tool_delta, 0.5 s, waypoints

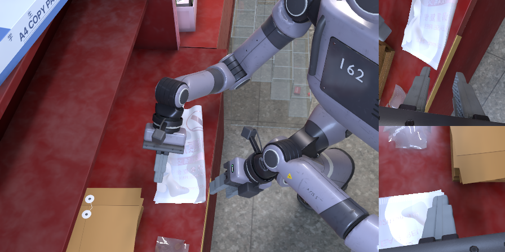R -136 902 599, -22 83 -52, -97 -22 6, 0. L 14 911 561, -58 80 15, 82 57 9, 36. Camera 968, -5 77 64, 100 7 0

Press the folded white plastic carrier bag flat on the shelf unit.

R476506476500500500536 L489507479500500500534
